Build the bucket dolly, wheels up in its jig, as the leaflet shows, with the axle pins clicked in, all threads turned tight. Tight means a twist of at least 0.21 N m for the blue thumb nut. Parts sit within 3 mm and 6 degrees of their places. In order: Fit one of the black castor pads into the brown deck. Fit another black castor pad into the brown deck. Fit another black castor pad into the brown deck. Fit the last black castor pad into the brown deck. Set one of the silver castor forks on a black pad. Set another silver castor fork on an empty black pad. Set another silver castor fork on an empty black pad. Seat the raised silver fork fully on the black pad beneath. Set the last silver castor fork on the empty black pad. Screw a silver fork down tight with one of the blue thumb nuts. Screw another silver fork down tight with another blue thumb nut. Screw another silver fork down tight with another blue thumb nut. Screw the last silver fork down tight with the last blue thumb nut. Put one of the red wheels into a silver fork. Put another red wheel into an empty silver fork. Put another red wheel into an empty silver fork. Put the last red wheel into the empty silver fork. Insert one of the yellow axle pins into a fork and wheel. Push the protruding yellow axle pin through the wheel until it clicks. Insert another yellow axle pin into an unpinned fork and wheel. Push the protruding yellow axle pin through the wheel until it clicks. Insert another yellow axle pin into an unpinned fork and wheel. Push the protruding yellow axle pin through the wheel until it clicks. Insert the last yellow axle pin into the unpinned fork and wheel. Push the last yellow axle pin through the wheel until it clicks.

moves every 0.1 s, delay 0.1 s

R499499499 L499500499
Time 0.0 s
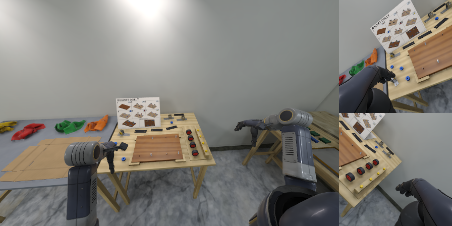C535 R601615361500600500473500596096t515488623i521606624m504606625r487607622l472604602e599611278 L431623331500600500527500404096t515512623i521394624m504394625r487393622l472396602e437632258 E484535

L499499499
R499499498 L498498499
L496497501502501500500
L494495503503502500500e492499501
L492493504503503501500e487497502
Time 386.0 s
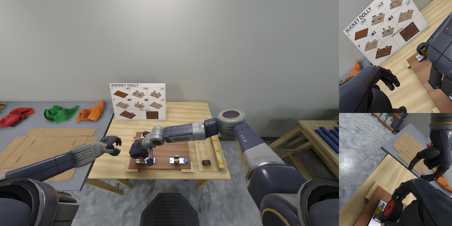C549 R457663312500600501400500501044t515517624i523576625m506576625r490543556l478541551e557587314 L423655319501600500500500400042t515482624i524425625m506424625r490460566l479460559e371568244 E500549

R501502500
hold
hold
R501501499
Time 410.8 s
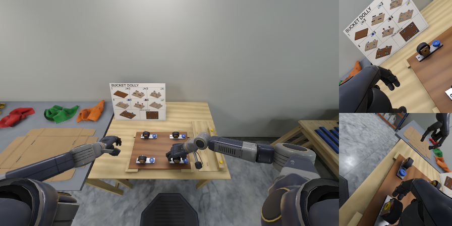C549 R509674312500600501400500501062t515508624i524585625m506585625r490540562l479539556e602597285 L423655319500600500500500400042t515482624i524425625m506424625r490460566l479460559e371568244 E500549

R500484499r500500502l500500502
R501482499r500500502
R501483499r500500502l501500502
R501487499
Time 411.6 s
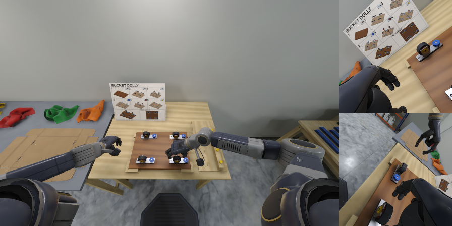C549 R509664312500600501400500501062t515508624i524585625m506585625r490540566l479539560e604592286 L423655319500600500500500400042t515482624i524425625m506424625r490460566l479460559e371568244 E500549

Ri499501500m500499500
Rt500496501i498506501m499489498
Rt500488500i495513500m499467479
Rt500483499i494517499m500462461
Rt500485498i494513498m500475457
Ri496507498m501491476
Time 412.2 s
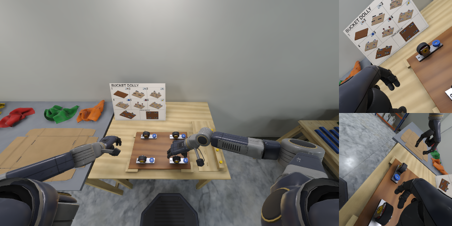C549 R509664312500600501400500501067t515493624i518602625m505548594r490540566l479539560e604592286 L423655319500600500500500400042t515482624i524425625m506424625r490460566l479460559e371568244 E500549

Rm501497491
Rm500499495
hold
R504499499499500500500t500508501i500492501
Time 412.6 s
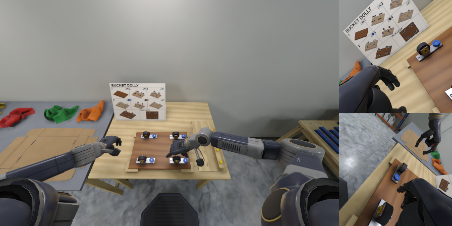C549 R509664312500600501400500501070t515488623i515604624m506543576r490540566l479539560e604592286 L423655319500600500500500400042t515482624i524425625m506424625r490460566l479460559e371568244 E500549

R510498499498501500500t500511501i500488501
R519496499495503500500t500514501i500489500
R528494499492505501500t500512500i500494499
R536492499490507501500t500513500i500492499e518492479
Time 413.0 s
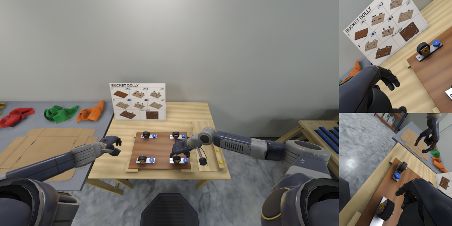C549 R515663312500600495400500504050t515501624i515590626m506543575r490540566l479539560e608591281 L423655319500600500500500400042t515482624i524425625m506424625r490460566l479460559e371568244 E500549

R541492499487509501500t500513500i500489500e518491477
R543493500486509502500t500512500i500489500e515494476
R543494500485509503500t500510500i500488500e512497477
R542496499485510503500t500509500i500488500e509498480
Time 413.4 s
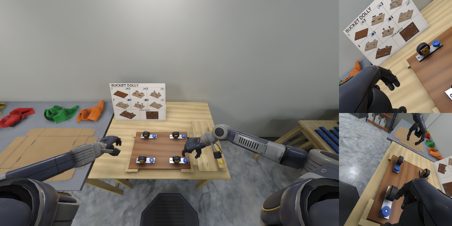C549 R532660312495597477401499517029t515516624i515578626m506543575r490540566l479539560e615588270 L423655319500600500500500400042t515482624i524425625m506424625r490460566l479460559e371568244 E500549

R541499499485510503500t500507500i500495500
R541502499486509503500t500502500i499496500
R541504499486509504500t500499500
R542506499486510505500t501504499i501492499m500501499r500500499l500500499e501503494
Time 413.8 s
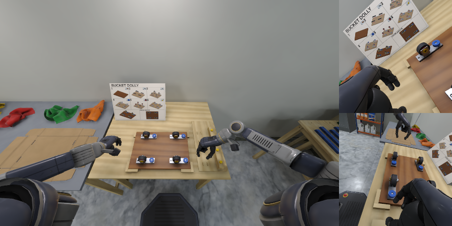C549 R550659311485589457405499532018t515523624i515570626m506543575r490540566l479539560e617589263 L423655319500600500500500400042t515482624i524425625m506424625r490460566l479460559e371568244 E500549

R543508499486510505500t500502500i500498500m500501500r500499500l500499500e499503498
R543510499487509505500t501505499i501495499m500500499r500500499l500500499e497506501
R541513498488508505500t500500501i499502500m500500501r500500501l500500501e495508505
R532514498491506504500t500499500e493509509
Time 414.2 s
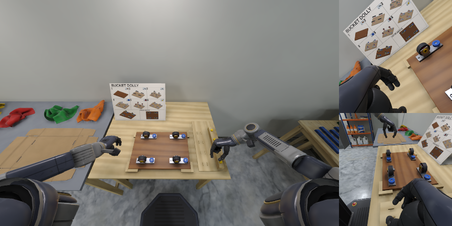C549 R568663310470577444411499546013t515527624i516565625m506543574r490540565l479539559e616592262 L422655319500600500500500400042t515482624i524425625m506424625r490460566l479460559e371568244 E500549

R520514499494504503500e492509510
R509512499496502502500
R503505499
hold
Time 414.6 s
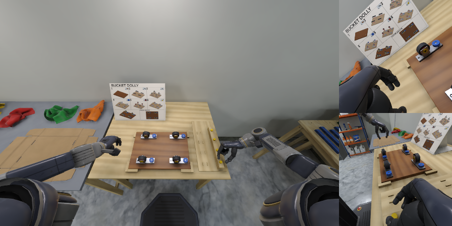C549 R576668310463570439414499551015t515525624i515568625m506544575r490540566l479539560e613595265 L422655319500600500500500400042t515482624i524425625m506424625r490460566l479460559e371568244 E500549

hold
R500500499
R500505499
R500512499500501499500
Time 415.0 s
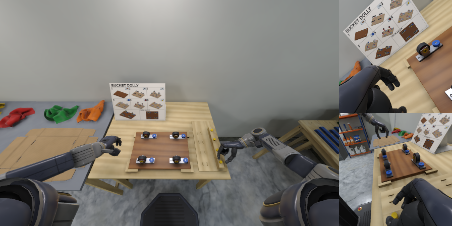C549 R576668310464571439414499550016t515525624i515568625m506544575r490540566l479539560e613595265 L423655319500600500500500400042t515482624i524425625m506424625r490460566l479460559e371568244 E500549

R500516499
R499515499
R499510499
hold
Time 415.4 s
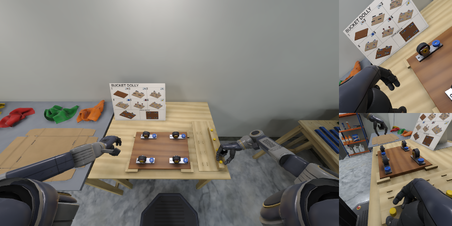C549 R576675310464571439414500551016t515525624i515568625m506544575r490540566l479539560e610599267 L423655319500600500500500400042t515482624i524425625m506424625r490460566l479460559e371568244 E500549

hold
hold
R501500499t500505500i500495500
hold
R500501499i500495500
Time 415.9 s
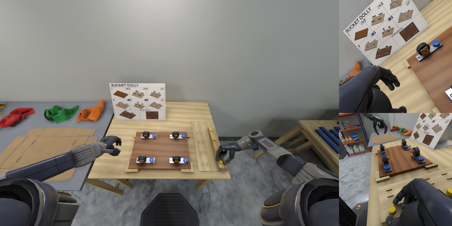C549 R576675310464571439414500551012t515527624i515566625m506544575r490540566l479539560e610599267 L423655319500600500500500400042t515482624i524425625m506424625r490460566l479460559e371568244 E500549

Rt500504500i501495500
Ri501495500
Rt499500500i500498500
Rt500505499i500494498m500500498r500500499l500500499
Rt500510497i501489496m500500497r500500497l501500497
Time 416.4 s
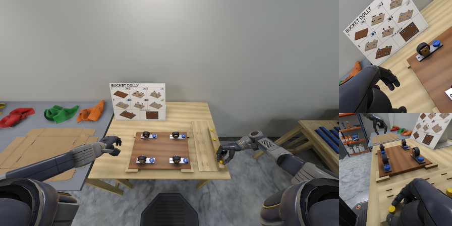C549 R576675310464571439414500551008t515529624i516562626m506544574r490540566l479539560e610599267 L423655319500600500500500400042t515482624i524425625m506424625r490460566l479460559e371568244 E500549

R500501499t501512496i502487495m500500497
Rm500500497r500500497l501501497
R500500499m500500497r500500497l501500497
R500493498m500500497r500500497
R500484498t500511497i501489496m500500497r500500497l500500498e509490494
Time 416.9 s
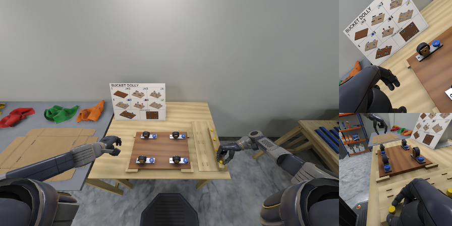C549 R576675309464571439414500551004t515531623i516558624m506544569r490540561l480539555e611598267 L423655319500600500500500400042t515482624i524425625m506424625r490460566l479460559e371568244 E500549

R499472499501500500500t501506499i500495499m500500497r500500497l500500498e513484491
R497463499502499499500t501502500i500499500m500500497l500501498e515480487
R486456497506498497500m500500497r500501499e517476481
R473456494510496495500t501504499i501496499e516475477
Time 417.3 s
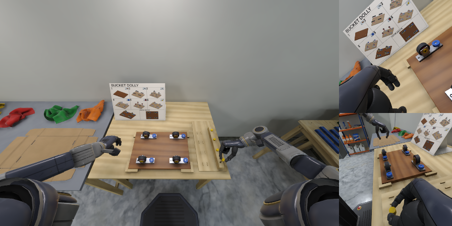C549 R573660309467574442413500550005t515531624i516559625m506544566r490540559l479540553e617589260 L422655319500600500500500400042t515482624i524425625m506424625r490460566l479460559e370568244 E500549

R460466491513495493500t500504499m500501500r499502500l500501500e512480480
R450478490514495493500m500500501e507487487
R445487489515495493500e503492496
R444492490516494493500t500505499i500495499e501494505
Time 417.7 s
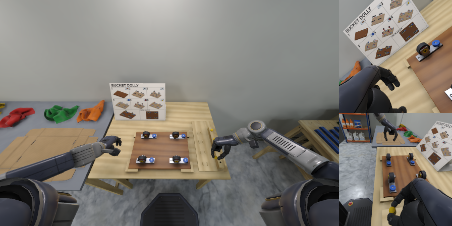C549 R554650306481588457410501543005t515532624i516559625m506544566r490542559l479541553e621583255 L423655319500600500500500400042t515482624i524425625m506424625r490460566l479460559e371568244 E500549

R446495490517494493500t501507498i501494498m500500499r500501499e500494512
R448497489517494494500t501508498i501492497m500501498r500501498l500500499e498494520
R450498489517494494500t501509498i501491497
R451499489517494494500t501510497i501490496m500501498r500501498l500501499
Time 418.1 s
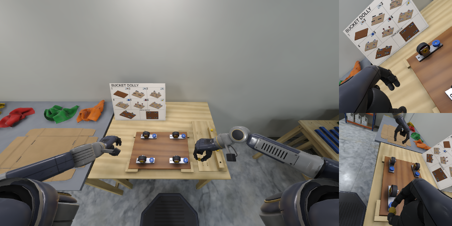C549 R531649303494598479406501534004t515532624i516558625m506545564r490543557l478541552e620579264 L423655319500600500500500400042t515482624i524425625m506424625r490460566l479460559e371568244 E500549

R451499489518494495500t501511497
R451499489518494496500i502489496l500500499e478527530
R452499489518494496500t501511497e470544523
R453499490518494496500
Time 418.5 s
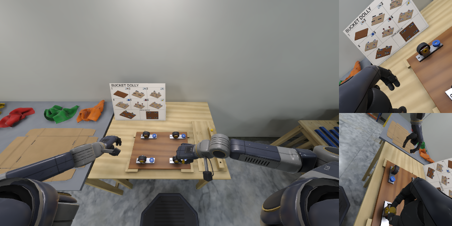C549 R510649299502600505403500524004t514532624i516558624m506545563r490543556l478542551e611590278 L423655319500600500500500400042t515482624i524425625m506424625r490460566l479460559e371568244 E500549

R453499491519495496500
R453501491519495497500
R452502491519494497500
R451505491519494497500
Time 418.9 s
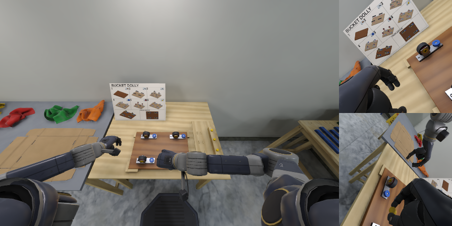C549 R489649296505595532401500516004t514532624i516558624m506545563r490543556l478542551e589609285 L423655319500600500500500400042t515482624i524425625m506424625r490460566l479460559e371568244 E500549

R451509490519494498500
R452515490519494498500
R456525491519494498500
R461535492518494499500
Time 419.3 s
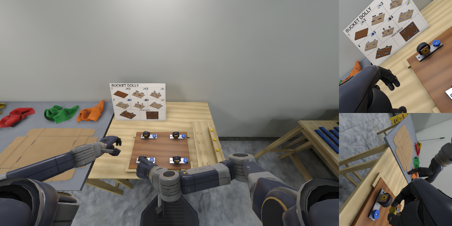C549 R468655293505582557400500507004t514532624i516558624m506545563r490543556l478542551e566621284 L423655319500600500500500400042t515482624i524425625m506424625r490460566l479460559e371568244 E500549

R470540495516494500500e475511491
R479541499514494500500e482507493
R488533505510496500500e490504495
R495523508507497501500e496501498
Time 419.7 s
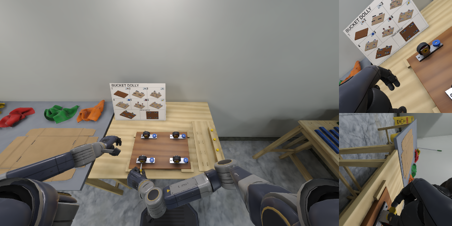C549 R457671293501570572400500500004t514532624i516558624m506545563r490543556l478542551e557625280 L423655320500600500500500400042t515482624i524425625m506424625r490460566l479460559e371568245 E500549

R500512506
Rt501509498i501492498
Rt501505499i501495499
Rt500504499i500496499m500499501r500499501l501500501
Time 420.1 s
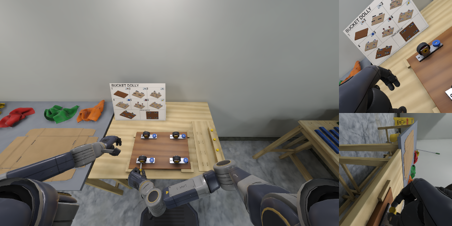C549 R456674294499567574400499499004t514532624i516558625m506545563r490543556l478542551e557625280 L423655319500600500500500400042t515482624i524425625m506424625r490460566l479460559e371569244 E500549

Rm500499502
Rr500499502l501499502
R501500500t501505499m500500502
R502500501
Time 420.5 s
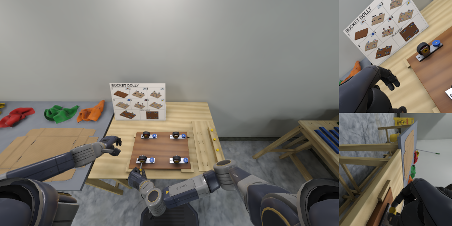C549 R456674295499567574400500499004t514532624i516558625m506544565r490542558l479541553e557625280 L423655319500600500500500400042t515482624i524425625m506424625r490460566l479460559e371569244 E500549

hold
R501499499
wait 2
R500499499500502499500
R500499498499504499500
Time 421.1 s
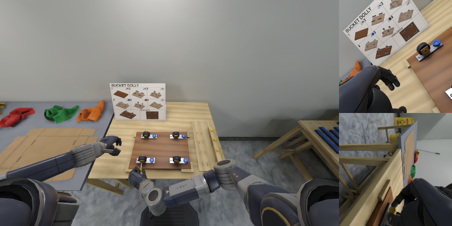C549 R457674295499567574400500499004t514532624i516558625m506544566r490542558l479540553e557625280 L423655319500600500500500400042t515482624i524425625m506424625r490460566l479460559e371569244 E500549

hold
hold
R501500501
R501500503
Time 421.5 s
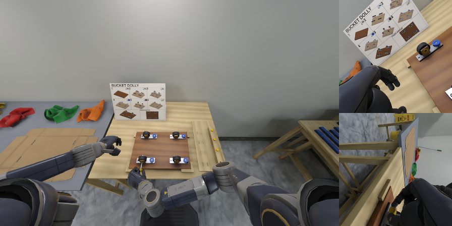C549 R457674295502568573400501502004t514532624i516558625m506544566r490542558l479540553e556626279 L423655320500600500500500400042t515482624i524425625m506424625r490460566l479460559e371569244 E500549

R501499504
R501499504
R501499504
R501500503
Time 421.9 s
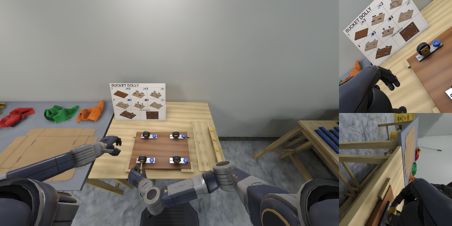C549 R457674297502568573400501502004t514532624i516558625m506544566r490542558l479540553e556626280 L423655319500600500500500400042t515482624i524425625m506424625r490460566l479460559e371569244 E500549

R501500502
hold
hold
hold
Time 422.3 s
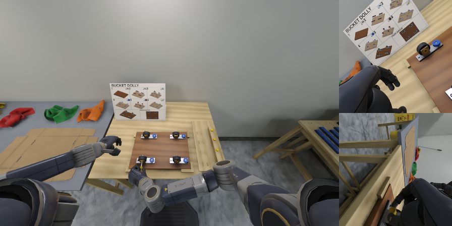C549 R457674298502568573400500502004t514532624i516558625m506544566r490542558l479540553e556625280 L423655319500600500500500400042t515482624i524425625m506424625r490460566l479460559e371569244 E500549

R501499501t500507498i501493498
R501499504t500508498m500500499r500501499l500501499
R501499506i501491498m500500498r500501498
R501500506l500501499
R501500506
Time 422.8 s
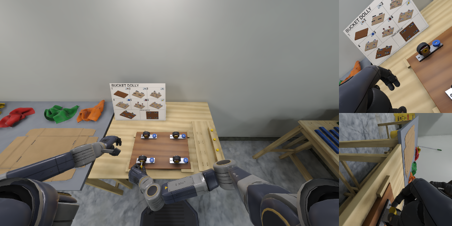C549 R456674299502568573400500502004t514532624i516558625m506544564r490543557l478541552e557625281 L423655319500600500500500400042t515482624i524425625m506424625r490460566l479460559e371569244 E500549

R501499507t501510497i502491496m500501499l500500499
Rt500512497i502489496
R502500505t500514496i502487495
Rt500516495i502486494
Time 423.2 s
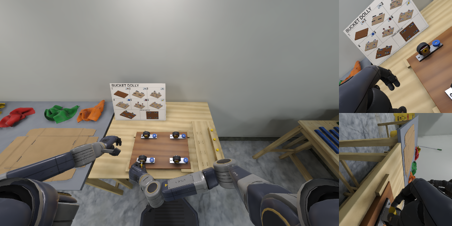C549 R456674301502568573400500502004t514532624i516557625m507545563r490543556l478541551e557625282 L423655320500600500500500400042t515482624i524425625m506424625r490460566l479460559e371569245 E500549

Rt501517494i503483493
R501499500t501519493i503482492
Rt502517494i503484493
R501499500500500500500t500508498i501493498
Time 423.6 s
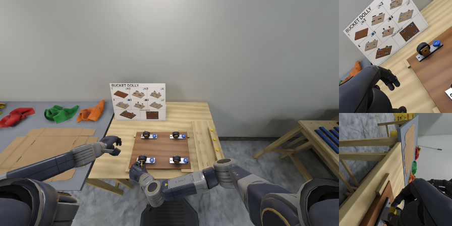C549 R456674302502568573400500502003t514533624i516557625m507545563r490543556l478541551e557625282 L423655320500600500500500400042t515482624i524425625m506424625r490460566l479460559e371569245 E500549

Rt500499500i500501500
R501500500t500498500i500502500
Rt500497500i500503500
Rt500496500i500503500
Rt500494500i499507500m500500502r500498502l500499501
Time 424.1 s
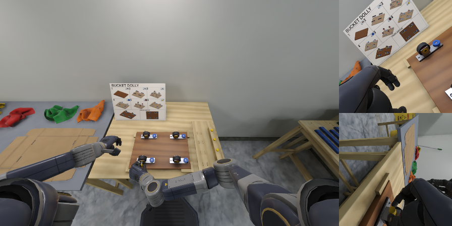C549 R457674302502568573400501502008t514530624i516560625m507545563r490543556l478541551e557625282 L423655320500600500500500400042t515482624i524425625m506424625r490460566l479460559e371569244 E500549

Rt501496500i499507500m500498507r500499504l501498505
Rm500499504l500499504
Rm500499506r500499507l501499503
Rm500500505r500499505l500500502
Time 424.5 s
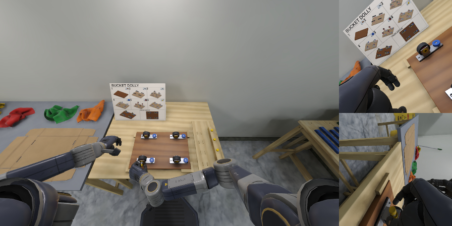C549 R457674302502568573400501502015t515525624i515568625m507544568r490542560l478540555e557625282 L423655319500600500500500400042t515482624i524425625m506424625r490460566l479460559e371569244 E500549

Rm500500505r500499504
R501499498r500500502l500500502
R501499496m500500502
R501500494l501500502
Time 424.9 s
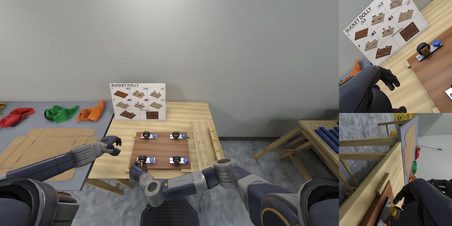C549 R456674301502568573400501502016t515525624i515568625m507544573r490540566l478539557e557625281 L423655319500600500500500400042t515482624i524425625m506424625r490460566l479460559e371569244 E500549

R501500493
R501499491
R504499492l500500501
R509499495
